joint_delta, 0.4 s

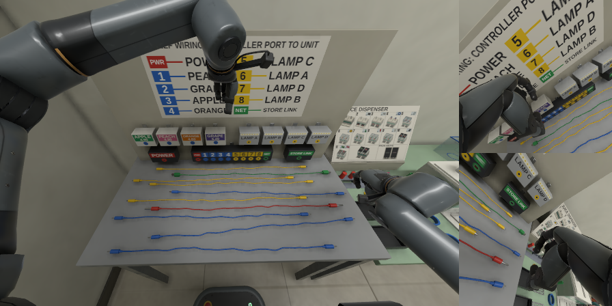R joints -39 59 19 140 24 -67 37, 399 -465 153, 3 -28 -96, 97 -21 9, 13, tips 18 25 107, 26 65 108, 6 44 74, -13 40 66. L joints 103 50 -69 90 -103 86 -117, 564 -12 386, 0 0 -100, -100 0 0, 14, tips 18 -25 107, 26 -65 107, 6 -44 74, -13 -40 66. Torso joints 698. Base. Camera 132 -2 616, 71 -2 -70, -3 -100 0

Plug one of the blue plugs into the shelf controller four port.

R489467366452245538573502t499500501i500503501m500500501r500500500 L499500499501499499501502t499500501i500497501m500500500r500500501 T501 B500500500
